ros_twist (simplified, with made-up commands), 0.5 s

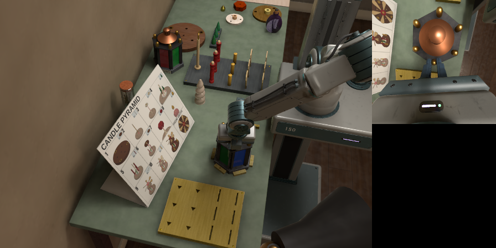R 287 -245 154, -27 -5 -96, -19 98 1, 13. Base. Camera 1059 -208 1145, -63 -16 -76, -24 97 0

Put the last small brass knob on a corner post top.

twist: {linear: {x: 0.000, y: 0.000, z: -0.001}, angular: {x: 0.00, y: 0.00, z: 0.00}}
gripper: {position: 0.028}
cmd_vel: {linear: {x: 0.000, y: 0.000}, angular: {z: 0.000}}
